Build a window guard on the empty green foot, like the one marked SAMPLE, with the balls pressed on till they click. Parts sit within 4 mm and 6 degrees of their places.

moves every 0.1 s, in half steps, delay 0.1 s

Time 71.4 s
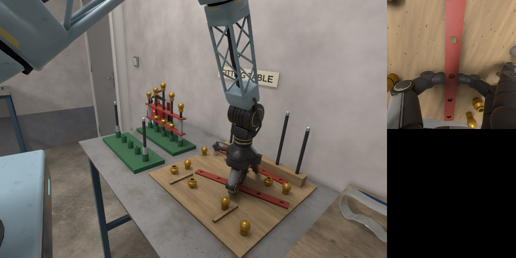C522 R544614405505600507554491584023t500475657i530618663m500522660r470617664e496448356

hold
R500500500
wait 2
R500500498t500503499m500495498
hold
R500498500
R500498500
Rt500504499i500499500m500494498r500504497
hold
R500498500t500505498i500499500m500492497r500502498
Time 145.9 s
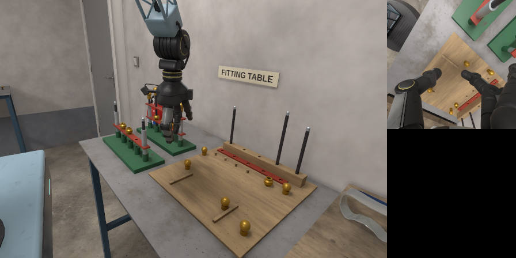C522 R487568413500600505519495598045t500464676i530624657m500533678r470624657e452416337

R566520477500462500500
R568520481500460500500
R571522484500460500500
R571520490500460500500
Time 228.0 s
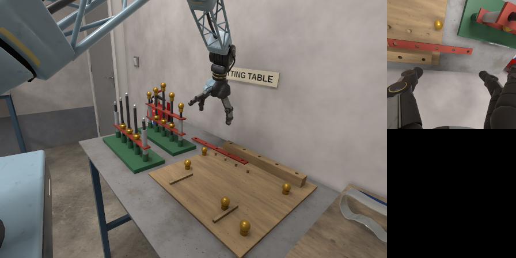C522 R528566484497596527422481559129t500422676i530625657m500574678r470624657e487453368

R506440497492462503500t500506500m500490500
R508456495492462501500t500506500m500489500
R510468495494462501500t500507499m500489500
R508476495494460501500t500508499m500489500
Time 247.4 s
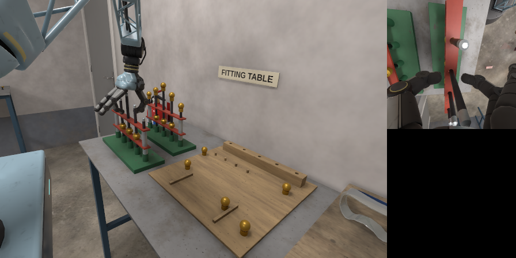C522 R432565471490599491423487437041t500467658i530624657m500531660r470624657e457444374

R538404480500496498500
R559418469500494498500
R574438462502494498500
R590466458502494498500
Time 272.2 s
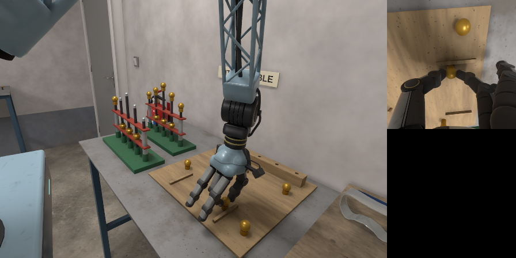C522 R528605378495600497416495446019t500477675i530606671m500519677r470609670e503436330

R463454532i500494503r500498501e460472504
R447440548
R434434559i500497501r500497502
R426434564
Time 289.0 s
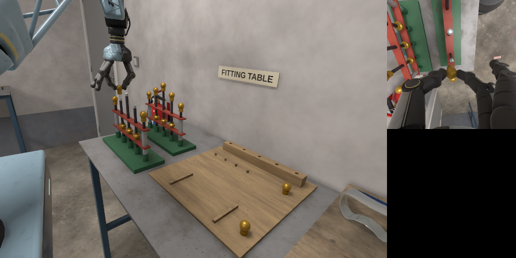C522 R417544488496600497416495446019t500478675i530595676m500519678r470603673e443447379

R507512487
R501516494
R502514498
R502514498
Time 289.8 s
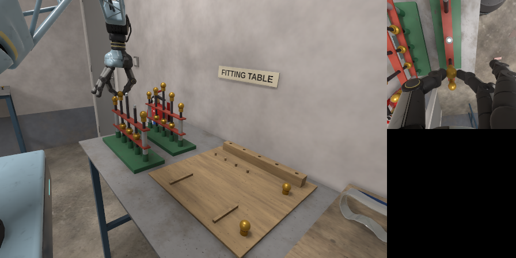C522 R419550486496600497416495446019t500478675i530595676m500520678r470603673e444447379

R500530500
R500532500
hold
hold
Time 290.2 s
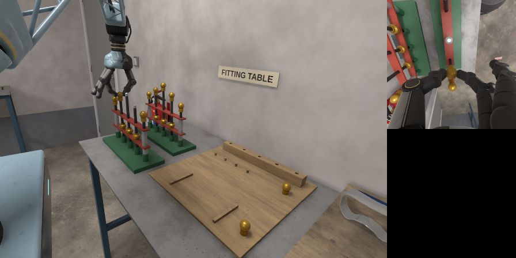C522 R419550486496600498416495446019t500478674i530595676m500520677r470603673e445448380

hold
R500512500
R500496500
R500480500e493492495
R500468500e493488493
R500470498e495488492
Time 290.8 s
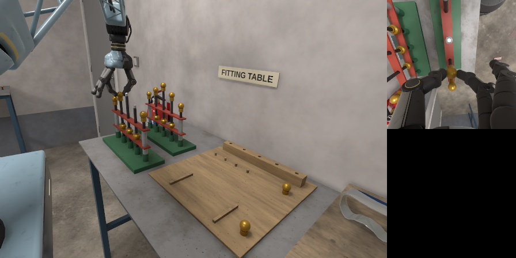C522 R419550486496600497416495446019t500478675i530595676m500520677r470603673e444447379

Re498494496
R502496500
R500496500
hold
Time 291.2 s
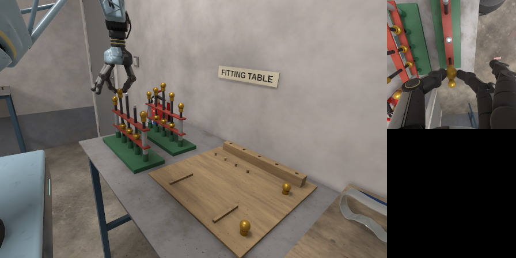C522 R419546486496600497416495446019t500478675i530595676m500520677r470603673e444446378

hold
hold
R500506500
R502514500
R502520500
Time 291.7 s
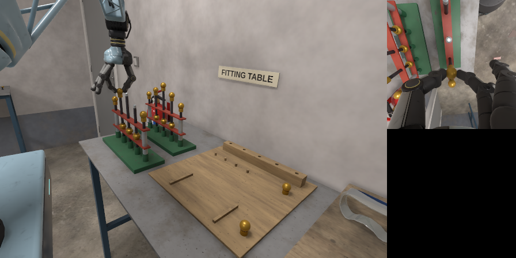C522 R418546486496600497416495446019t500478675i530595676m500520677r470603673e444446378

R500518498
R500510498
hold
hold
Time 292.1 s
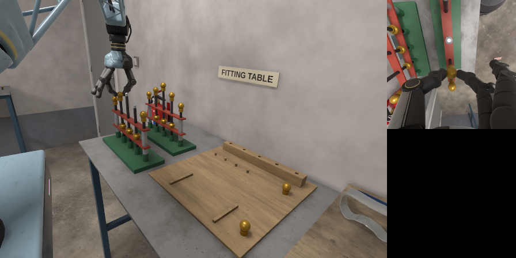C522 R418550486496600497416495446019t500478675i530595676m500520677r470603673e444447379

R500500500t500525489m500462480r500504498
Rt500509497m500486495r500501499
Rt500499500m500500501r500499500
Rm500501500r500499501
Rr500496502
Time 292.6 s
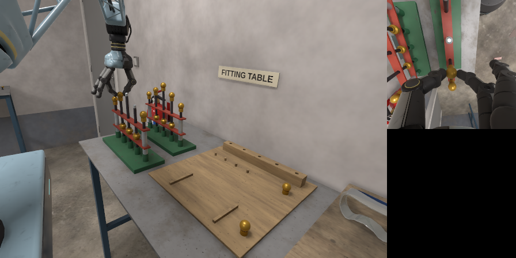C522 R419550486496600497416495446022t500476675i530595676m500521678r470603673e444447379

Rt500500499m500500499
Rt500497500i500504498m500503500r500503498
Rt500492500i500512494m500508500r500512493
Rt500489501i500520489m500511500r500516489
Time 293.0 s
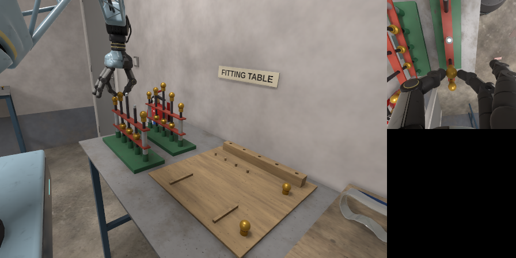C522 R419550486496600497416495446025t500475675i530595676m500523678r470601674e444447379

Rt500493500i500519488m500507500r500516488
Rt500497500i500515489m500503500
Ri500510492r500509492
Ri500507494r500509492
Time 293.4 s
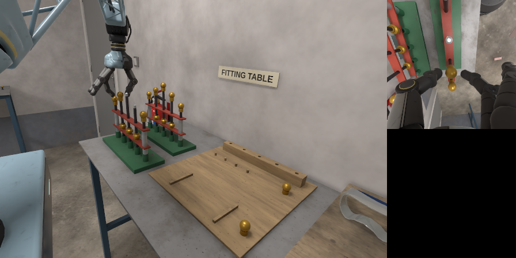C522 R418550486496600497416495446043t500466675i530617663m500532678r470616664e444447379

hold
Rr500506494
Ri500501499r500503497
Rr500505496
Rr500505496
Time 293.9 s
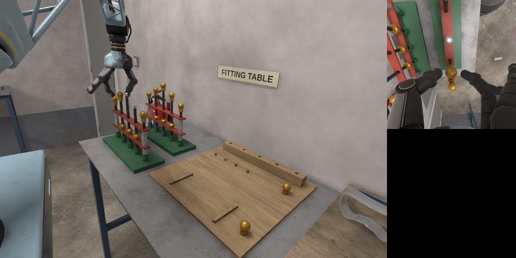C522 R419550486496600497416495446043t500466675i530624657m500532678r470620661e444447379

R502488498
R505468493
R518448480
R538440458
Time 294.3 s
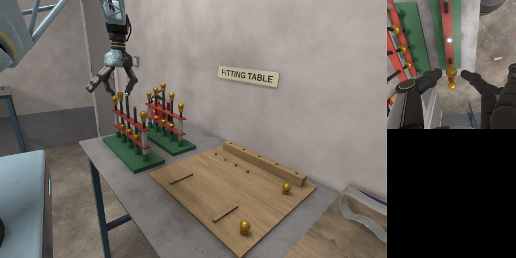C522 R419548485496600497416495446043t500466675i530624657m500532678r470624658e444446378

R559450435500502500500
R572472420500504500500
R577496415
R577512415498504500500
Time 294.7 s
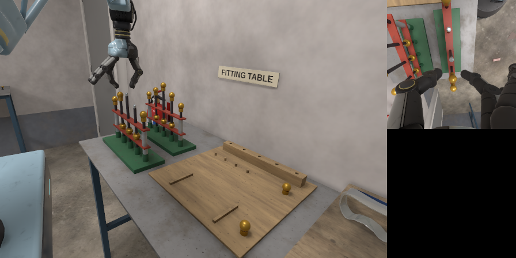C522 R429538474496600498415496447043t500466675i530624657m500532678r470624657e449435366

R580522417
R578526417498504500500
R576530417e520468446
R574534418498504500500e519470448
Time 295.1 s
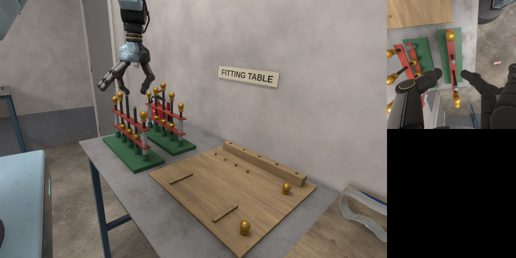C522 R445542457496600498414495449043t500466675i530624657m500532678r470624657e456426353

R576536417e519474452
R576536417500502500500
R576536419500502500500
R574534418498504500500
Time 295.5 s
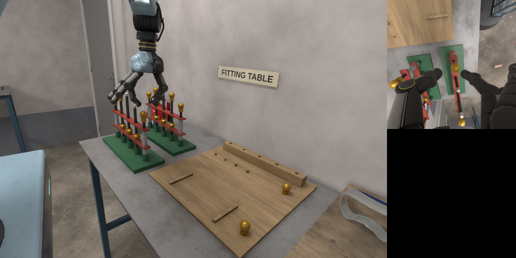C522 R460549440496600498413495451043t500466675i530624657m500532678r470624657e460420343

R574534420498504500500
R574536420
R576536419500502500500
R576536419500504500500
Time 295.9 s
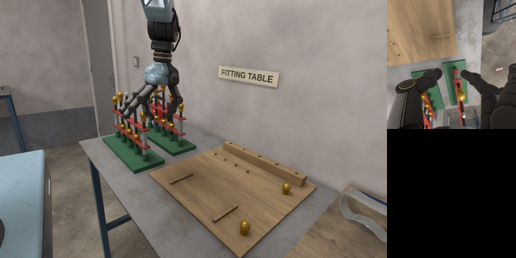C522 R475557424495600498412495453043t500466675i530624657m500532678r470624657e465417335

R576536417
R574536418498504500500e519496474
R576536417
R574536420500504498500
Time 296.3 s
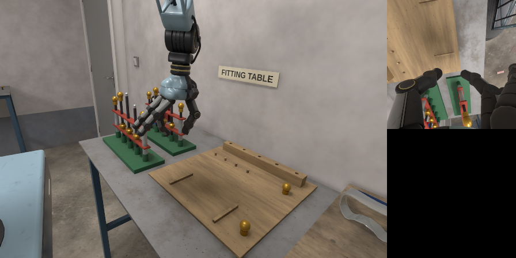C522 R490564407495600498411494455043t500466675i530624657m500532678r470624657e470416328

R576536417500504498500
R574536418
R574536420500502500500
R576538419500504500500
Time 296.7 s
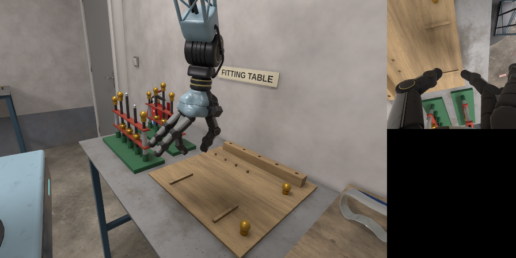C522 R505572391495600498410495457043t500466675i530624657m500532678r470624657e476416323

R576538417
R574542420498504498500
R572544422e543516487
R570548424500504500500e547520487
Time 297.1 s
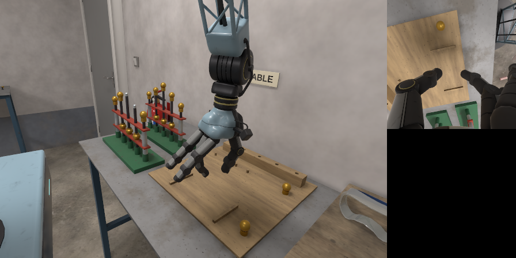C522 R520580374495600498409494459043t500466675i530624657m500532678r470624657e485419318

R567552426
R563558431
R549556446500502498500
R531550467
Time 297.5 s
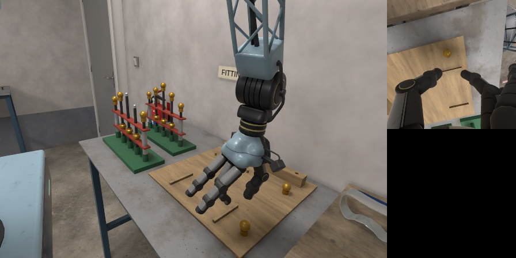C522 R534590360494600498408494460043t500466675i530624657m500532678r470624657e496424315

R514534484
Re514510500
hold
hold
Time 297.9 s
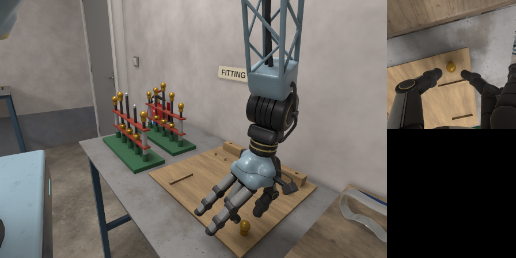C522 R538598355495600498408494461043t500466675i530624657m500532678r470624657e503428314

hold
hold
R500500500
hold
hold
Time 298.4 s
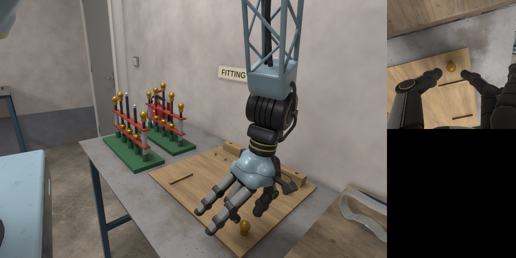C522 R538598355495600498408495461043t500466675i530624657m500532678r470624657e503428314

R500516500
R498532498
R498540498
R500534500
R500518500
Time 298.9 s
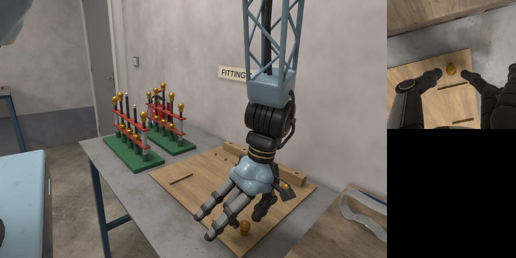C522 R538603355495600498408494461043t500466675i530624657m500532678r470624657e506431316

R500506500
hold
hold
hold
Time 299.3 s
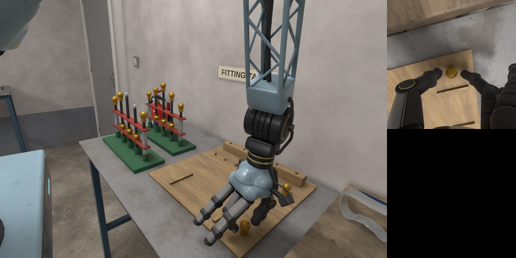C522 R538605355495600498408495461043t500466675i530624657m500532678r470624657e507433318

Rt500501500m500499500
Rt500504500m500496500
hold
Rt500504500m500496500
Rt500504500m500496500
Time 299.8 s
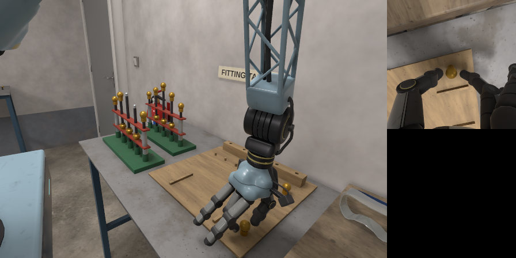C522 R538605355495600498408495461037t500469675i530624657m500529678r470624657e507433318

Rm500496500
Rt500504500m500496500
Rm500496500
Rt500503500m500496500
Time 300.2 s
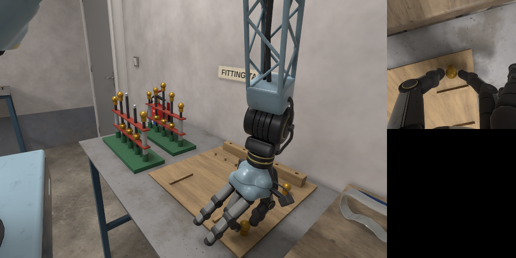C522 R538605355495600498408495461029t500473675i530624657m500525678r470624657e507433318

Rt500503501m500496501
Rt500504500m500499500
Rt500505499i500499501m500491497
Rt500517493i500495504m500472487r500496503
Rt500528486i500493506m500456475r500493506
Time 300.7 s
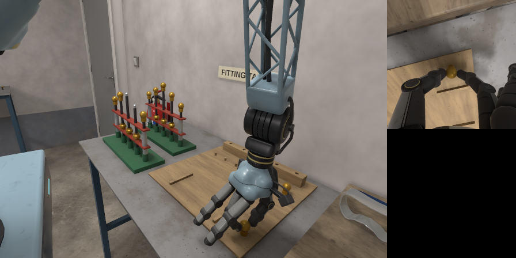C522 R538605355495600498408495461023t500476676i530624657m500522678r470624657e507433318

Rt500532484i500492506m500454472r500493506
R500500500t500532484i500492506m500453472r500492506
Ri500492506m500453471r500492506
Ri500492505r500492506
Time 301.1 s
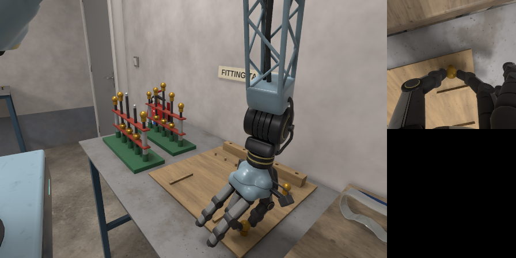C522 R538605355495600498408495461018t500478675i530615664m500519677r470616664e507433318

Ri500492505r500492505
Ri500492505r500493505
R498488502i500492505r500495503
R495468507i500492504r500496502
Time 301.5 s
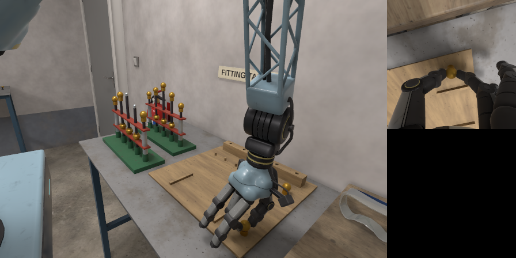C522 R538605355495600498408495461018t500478675i530606670m500519677r470607671e507433318

R482444520i500492504r500500499
R466426536i500494503r500498501
R449422554r500496502
R439426565498500500500
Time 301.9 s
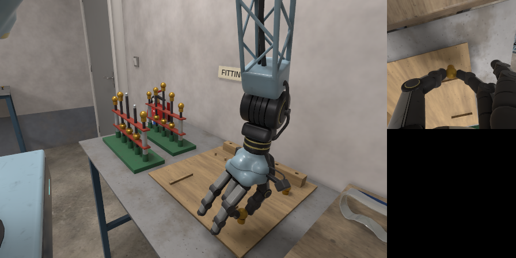C522 R534594360495600498408495461018t500477675i530596676m500519677r470603673e496424315

R433434572e431468517
R430440576m500453472r500497501e438472519
R430446576e446478518
R428450576t500532484r500497501e452482517
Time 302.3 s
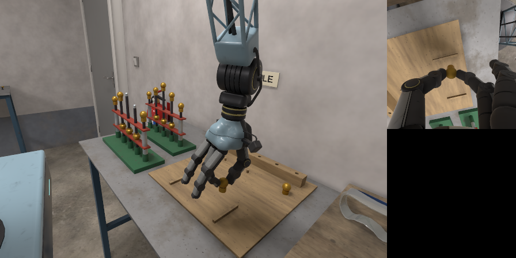C522 R522582373496600497408495461018t500477675i530595676m500519677r470599675e486419318

R428454578r500497501e456486519
R426454580e458488519
R426456580e462492520
R428456580
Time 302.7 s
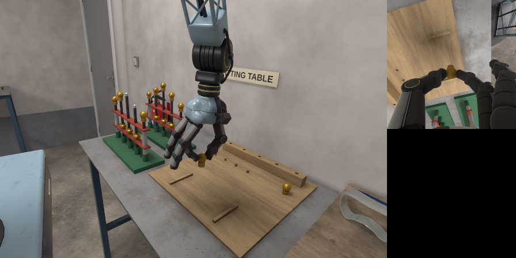C522 R507572389496600497408495461018t500477675i530595676m500519677r470595676e476416322

R428456580
R426456580
R426458580
R426456580
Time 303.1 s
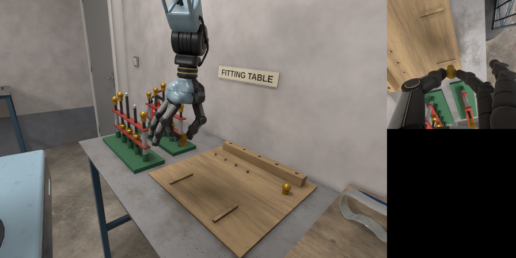C522 R490562407495600497408495461018t500478675i530595676m500519677r470595676e468415328

R426456580
R426456578
R426458580
R424458581
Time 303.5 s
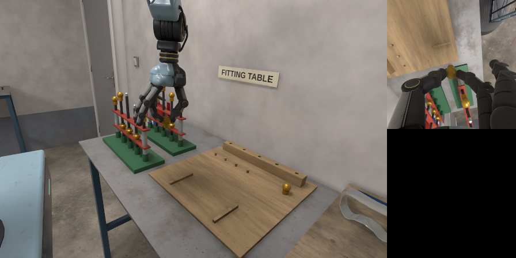C522 R475554423495600497408495461018t500478675i530595676m500519677r470595676e464416334

R426458580e474512539
R426460580
R424462581
R424466581
